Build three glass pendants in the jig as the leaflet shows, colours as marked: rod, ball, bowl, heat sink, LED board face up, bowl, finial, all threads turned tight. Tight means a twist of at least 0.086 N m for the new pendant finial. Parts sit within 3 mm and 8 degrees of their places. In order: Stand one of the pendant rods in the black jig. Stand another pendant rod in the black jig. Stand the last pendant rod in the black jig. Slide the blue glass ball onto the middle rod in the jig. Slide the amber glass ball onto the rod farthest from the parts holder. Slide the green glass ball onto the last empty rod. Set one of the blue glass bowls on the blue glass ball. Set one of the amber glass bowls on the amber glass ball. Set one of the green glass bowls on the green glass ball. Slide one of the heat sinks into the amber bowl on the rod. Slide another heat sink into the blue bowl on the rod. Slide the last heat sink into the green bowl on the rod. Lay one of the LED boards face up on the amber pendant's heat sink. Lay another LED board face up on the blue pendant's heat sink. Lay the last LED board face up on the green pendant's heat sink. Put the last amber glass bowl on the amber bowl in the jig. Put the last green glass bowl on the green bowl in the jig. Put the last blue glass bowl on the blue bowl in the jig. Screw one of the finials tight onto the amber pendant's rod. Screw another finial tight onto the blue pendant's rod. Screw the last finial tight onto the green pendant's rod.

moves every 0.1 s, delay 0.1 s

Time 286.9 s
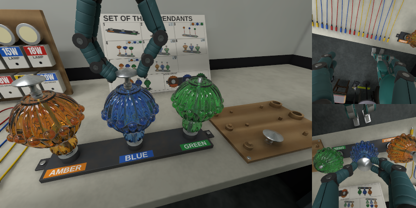C532 R488515300500600500400500500028t500477645i512522646m488523647e561449309 L393488254500600499593500537126t500575645i512426647m488426647e382423181 E482532

R500500499500556499500
R500500500500556499500e498492498
R499500500501556500500
R499500500501557500500
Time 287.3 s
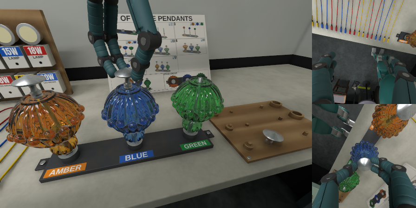C532 R488515300500600500433501574028t500477645i512522646m488523647e561447309 L393488254500600499593500537126t500575645i512426647m488426647e382423181 E482532

R499500499500555500500e498493498
R499500500500556500500
R499500500500556500500
R500500500500556499500e498492498
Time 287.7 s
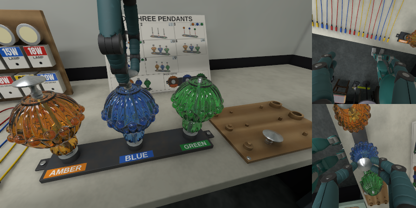C532 R487515300500600500509500600028t500477645i512522646m488523647e560444308 L393488254500600499593500537126t500575645i512426647m488426647e382423181 E482532

R500500501500556499500
R499500501500554500500
R500500501500545500500
R500500500500533500500e499493498
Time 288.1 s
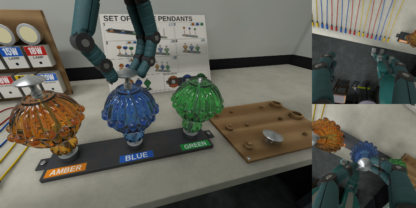C532 R487515300500600500578500563028t500477645i512522646m488523647e560441307 L393488254500600499593500537126t500575645i512426647m488426647e382423181 E482532

R500500500500517500500
hold
R500500500500501500500
hold
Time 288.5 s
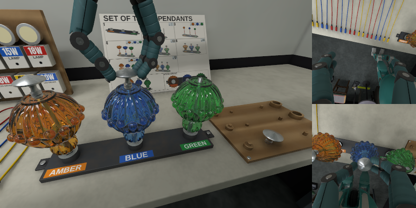C532 R487515300500600499590500544028t500477645i512522646m488523647e559439307 L393488254500600499593500537126t500575645i512426647m488426647e382423181 E482532

hold
Rt500507498i500495499m500494498
Rt500502500i500498500m500498500
R500500500500499500500t500499500i500501500m500501500
R500500500500496500500t500498500i500502500m500502500
R500500500500487500500t500497500i500503500m500503500
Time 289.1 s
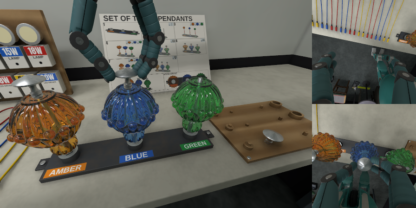C532 R487515300500600499589500545031t500475646i512523646m488524647e559439307 L393488254500600499593500537126t500575645i512426647m488426647e382423181 E482532

R500500500500476500500t500496500i500504500m500504500
R500500500500461500500t500495500i500504500m500505500
R500500500500450500500i500504500e501506502
R500500499500445501500
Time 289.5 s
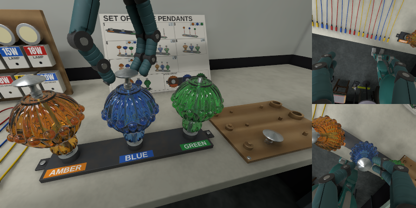C532 R487515300500600500561500579040t500471646i512528647m488528647e560441307 L393488254500600499593500537126t500575645i512426647m488426647e382423181 E482532

R501500499500444501500
R502500500500443500500e502507502
R501500500500444500500
R500500500499444500500
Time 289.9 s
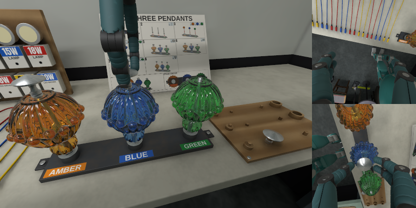C532 R488515300500600500483500599043t500469646i512529647m488529647e560444308 L393488254500600499593500537126t500575645i512426647m488426647e382423181 E482532

R501500500499443500500e501506501
R501500501500444500500
R501500501500444501500
R500501500499444500500
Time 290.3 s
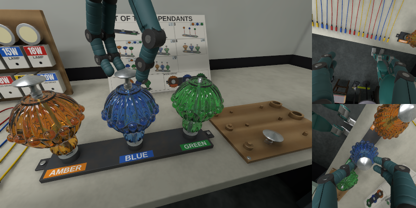C532 R488515300500600500416500554043t500469646i512529647m488530647e561447309 L393488254500600499593500537126t500575645i512426647m488426647e382423181 E482532

R500500501500444500500e500504501
R500500501500444500500
R500500501500444501500
R499500500499444501500
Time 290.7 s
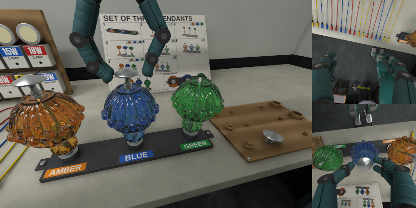C532 R488515301500600500403500474043t500469646i512530647m488530647e562450310 L393488254500600499593500537126t500575645i512426647m488426647e382423181 E482532

R500500500500443500500e500504500
R499500501500443500500
R499500501500444500500
R500501500500444500500e500505501
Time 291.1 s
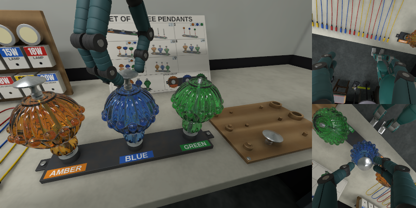C532 R488515301500600500455500411043t500469646i512530647m488530647e562452310 L393488254500600499593500537126t500575645i512426647m488426647e382423181 E482532

R499500500500444501500
R499500500500444500500
R499500500500443500500e499503501
R499500500499443500500
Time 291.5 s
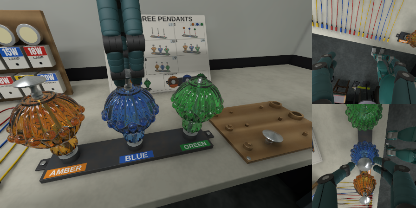C532 R487515301500600500536500407043t500469646i512530647m488530647e561455310 L393488254500600499593500537126t500575645i512426647m488426647e382423181 E482532

R500500500499446500500
R500500500500455500500
R499500499500467501500
R499500499500482501500
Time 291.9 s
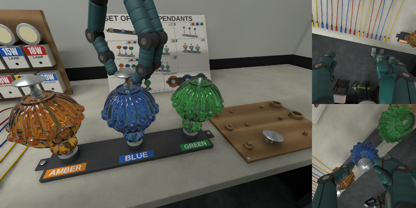C532 R487515301500600500589499453043t500469646i512530647m488530647e561457311 L393488254500600499593500537126t500575645i512426647m488426647e382423181 E482532

R500500500
hold
hold
Rt500504500i500496500m500495500
R501499500t500512500i500488500m500487500
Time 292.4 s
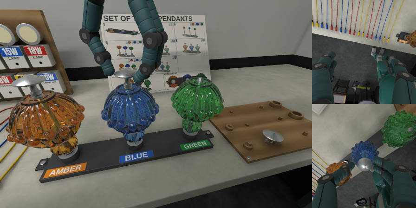C532 R487515301500600500593500463043t500469646i512529647m488529647e561457311 L393488254500600499593500537126t500575645i512426647m488426647e382423181 E482532

R501499501500501500500t500512500i500488500
R500500501500503500500t500503500i500499500m500498500e499495499
R500500500500513499500t500509496i500495498m500492497
R500500500500525500500t500520491i500487494m500485493
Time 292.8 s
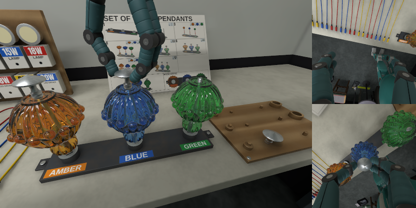C532 R487515301500600500591500459030t500476646i512523647m488523648e561457310 L393488254500600499593500537126t500575645i512426647m488426647e382423181 E482532

R500501500500540500500t500526488i500481493m500479491
R501500501501552500500t500524489
R501499500501557499500t500525489i500480493m500478492e500493499
R501499500500559500500
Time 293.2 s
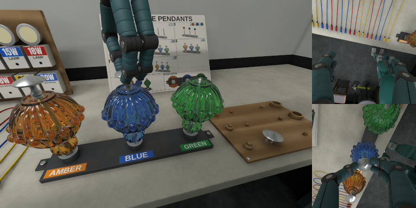C532 R488515301500600500549500413027t500478645i512522646m488522646e562456310 L393488254500600499593500537126t500575645i512426647m488426647e382423181 E482532

R500499500500560500500
R501499500500559500500e500494500
R501499500500559500500
R500499499500559500500
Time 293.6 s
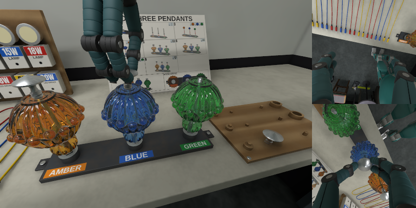C532 R488515301500600500465500406026t500478645i512522646m488522646e562453310 L393488254500600499593500537126t500575645i512426647m488426647e382423181 E482532

R500499499500560499500e499492498
R500499499500559499500
R500499499500559500500
R500500499500559500500e500494499
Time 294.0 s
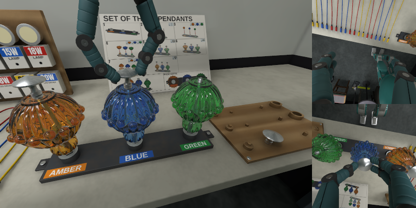C532 R488515301500600500405500468026t500478645i512521646m488522646e561450310 L393488254500600499593500537126t500575645i512426647m488426647e382423181 E482532

R500500500501559500500
R500499500501559500500
R500499499500559500500e499492498
R500499499500559500500
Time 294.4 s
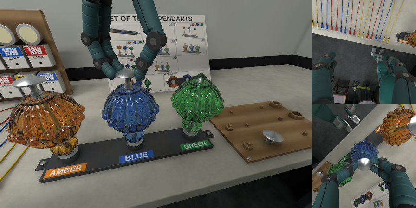C532 R488515300500600500415500552026t500478645i512521646m488522646e561448309 L393488254500600499593500537126t500575645i512426647m488426647e382423181 E482532

R499499500500559500500
R499499500500558499500e498492498
R499499500500549499500
R499499500501537500500
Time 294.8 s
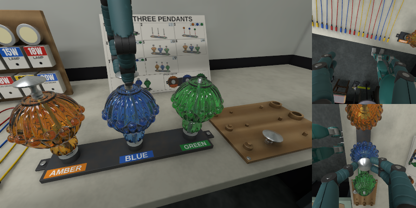C532 R488515300501600500482501598026t500478645i512521646m488522646e561445308 L393488254500600499593500537126t500575645i512426647m488426647e382423181 E482532

R500499500501526500500
R501499501500518500500
R500499501500510500500
hold
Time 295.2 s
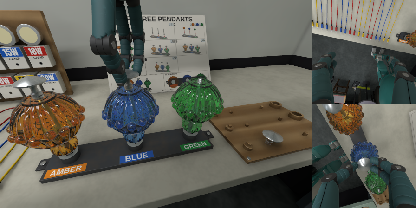C532 R487515300500600500517500599026t500478645i512521646m488522646e560444308 L393488254500600499593500537126t500575645i512426647m488426647e383423181 E482532

R500499500
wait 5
R500498500
hold
hold
R500498500500510500500
R500499500500520500500
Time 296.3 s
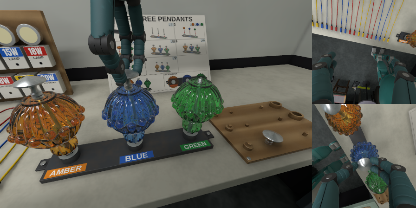C532 R487515300500600500518500598026t500478645i512521646m488522647e560444308 L393488254500600499593500537126t500575645i512426647m488426647e382423181 E482532

R500499501501524500500e499493499
R500498501501522500500
R500498500500514500500
hold
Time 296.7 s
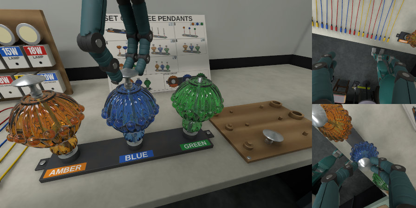C532 R487515300500600500546500589026t500478645i512521646m488522647e560442308 L393488254500600499593500537126t500575645i512426647m488426647e382423181 E482532

hold
Rt500519492i500486495m500482494
Rt500507498i500495499m500494499
Rt500499500i500501500m500501500
Rt500498500i500502500m500502500
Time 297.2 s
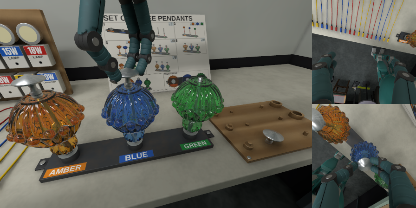C532 R487515300500600500550500587027t500478645i512522646m488523647e560442308 L393488254500600499593500537126t500575645i512426647m488426647e382423181 E482532

R500499500500501499500t500497500i500503500m500503500
Rt500497500i500504500m500504500
Rt500495500i500505500m500505500
Ri500505500
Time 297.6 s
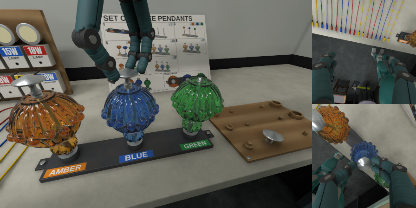C532 R487514300501600500551500586034t500474645i512525646m488526647e560441308 L393488254500600499593500537126t500575645i512426647m488426647e382423181 E482532

Ri500503500
hold
Rt500499500
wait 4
R500501500
hold
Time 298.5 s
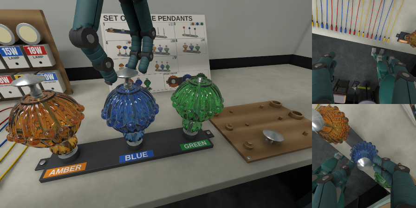C532 R487514300501600500551500586043t500469645i512529646m488530647e560441308 L393488254500600499593500537126t500575645i512426647m488426647e382423181 E482532

hold
hold
R503491500500497500500t500498500i500502500m500501499
R508483500500492500500
R520487501500481501500t500499500m500501500
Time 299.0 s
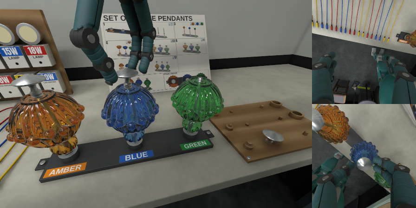C532 R488513300501600500549500587043t500469645i512529646m488530647e560441308 L393488254500600499593500537126t500575645i512426647m488426647e382423181 E482532

R531497501500470501500
R537503502500465500500
R537505501500464500500e536503494
R537506501499463500500
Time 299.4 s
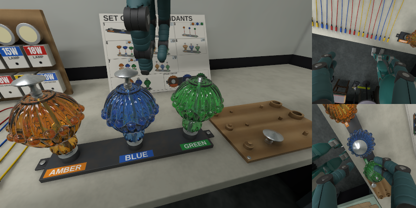C532 R499511301500600500513500599046t500468645i512531646m488531647e573441306 L393488254500600499593500537126t500575645i512426647m488426647e382423181 E482532

R537506501499463500500
R537507501500464500500
R537506501500463500500
R537505501500463500500
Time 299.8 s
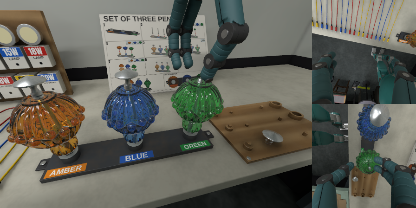C532 R515514301500600500459500591046t500468645i512531646m488531647e589444302 L393488254500600499593500537126t500575645i512426647m488426647e382423181 E482532

R537506501500463500500
R537506501500463500500e533499479
R536506501500463500500
R537505501500464500500
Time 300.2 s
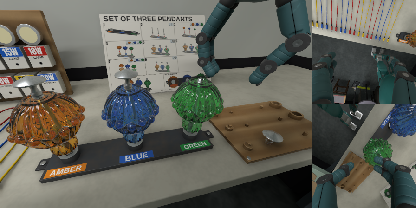C532 R532516302500600500418500557046t500468645i512531646m488531647e605445294 L393488254500600499593500537126t500575645i512426647m488426647e382423181 E482532

R537506501499463499500
R536508501499463499500
R536511501500463500500
R536518501500465501500
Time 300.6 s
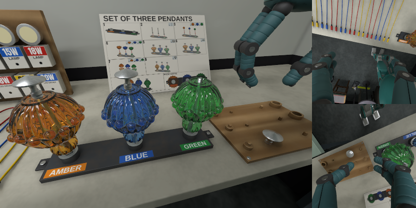C532 R548519302500600500400500506046t500468645i512531646m488531647e618446283 L393488254500600499593500537126t500575645i512426647m488426647e382423181 E482532

R533526501500467500500
R525535501500475500500
R516538500500483500500
R508533500500491500500
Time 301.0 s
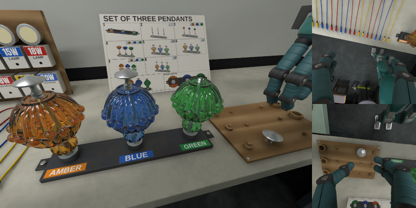C532 R561530302500600500408500461046t500468645i512531646m488531647e626448274 L393488254500600499593500537126t500575645i512426647m488426647e382423181 E482532

R503525500
R500514500
hold
hold
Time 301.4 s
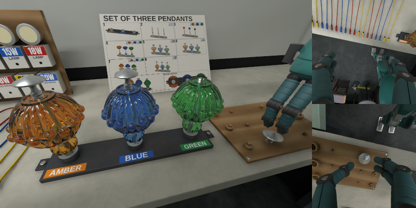C532 R564541302500600500411500454046t500468645i512531646m488531647e625451276 L393488254500600499593500537126t500575645i512426647m488426647e382423181 E482532

R500500500
R500502500
R500509500
R500517500
R500521500e496506508
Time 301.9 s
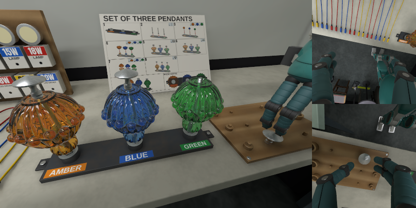C532 R563543302500600500411500454046t500468645i512531646m488531647e625452277 L393488254500600499593500537126t500575645i512426647m488426647e382423181 E482532

R500520500
R500511500
hold
hold
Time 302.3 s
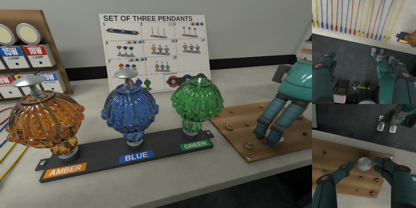C532 R563550303500600500411500454046t500468645i512531646m488531647e624455279 L393488254500600499593500537126t500575645i512426647m488426647e382423181 E482532

hold
Rt500504500i500496500m500495500
R500501500t500511500i500488500m500488500
Rt500512500m500487500
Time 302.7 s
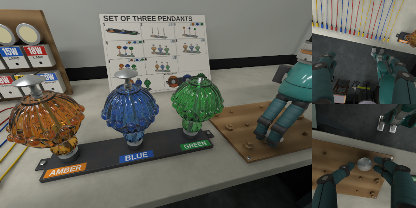C532 R564550302500600500411500454042t500470645i512529646m488529647e624455279 L393488254500600499593500537126t500575645i512426647m488426647e382423181 E482532

Rt500505500i500496500m500496500
Rt500502499i500500499m500498498
Rt500506497i500497498m500495497
Rt500509497i500494498m500493497
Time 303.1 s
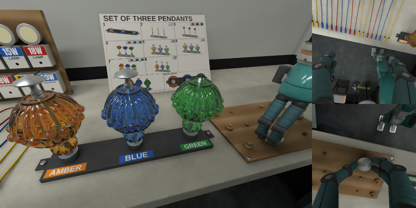C532 R564551302500600500411500454031t500475646i512523646m488523647e624455279 L393488254500600499593500537126t500575645i512426647m488426647e382423181 E482532

hold
Rt500509498i500494499m500492499
hold
Rm500492498
